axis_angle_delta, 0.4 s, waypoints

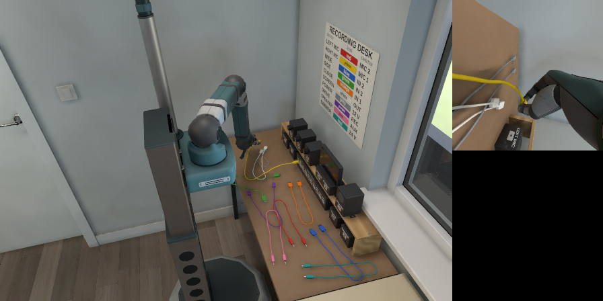R 388 514 86, 74 24 -63, -22 97 11, 1, tips 16 36 124, 16 59 125, 7 45 63. Base. Camera -16 -997 1219, 11 79 -60, 97 -21 -9

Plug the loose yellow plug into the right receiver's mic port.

position: 4.4 -4.6 0.5; rotation: 0.67 0.31 -0.67 16.1; gripper: 0.1; thumb: 0.1 1.3 -0.5; index: 0.3 -1.3 -0.5; middle: 0.0 0.0 0.0
base: 0.0 0.0 0.0
